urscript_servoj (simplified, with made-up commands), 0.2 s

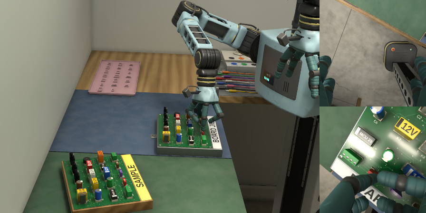R joints 114 23 -108 108 -76 61 -18, 419 26 64, 13 25 -96, 18 -96 -22, 0, tips 1 1 132, 19 13 106, -19 13 105, -19 -13 106. L joints 168 47 -146 73 -51 115 -81, 400 404 355, 0 0 -100, 0 -100 0, 112, tips 19 66 131, 19 -66 131, -19 -66 131, -19 66 131. Torso joints 632. Base. Camera 1200 1217 755, -42 -81 -40, -90 44 5
right: servoj([1.9911, 0.3978, -1.8834, 1.8912, -1.3287, 1.0573, -0.3104])
right: rq_move(255)
right: set_thumb([0.001, 0.001, 0.132])
right: set_index([0.019, 0.013, 0.106])
right: set_middle([-0.019, 0.013, 0.105])
right: set_ring([-0.019, -0.013, 0.106])
left: servoj([2.9402, 0.8117, -2.5548, 1.2659, -0.8838, 2.0033, -1.4091])
left: rq_move(0)
left: set_thumb([0.019, 0.066, 0.131])
left: set_index([0.019, -0.066, 0.131])
left: set_middle([-0.019, -0.066, 0.131])
left: set_ring([-0.019, 0.066, 0.131])
set_torso([0.632])
set_base([0.000, 0.000, 0.0000])

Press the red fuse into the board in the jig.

right: servoj([1.9918, 0.3952, -1.8801, 1.8808, -1.3120, 1.0791, -0.3223])
right: set_thumb([0.001, 0.000, 0.132])
right: set_ring([-0.019, -0.012, 0.105])
left: servoj([2.9333, 0.8044, -2.5527, 1.2539, -0.8817, 2.0056, -1.4138])
set_torso([0.631])
set_base([0.000, 0.000, 0.0001])
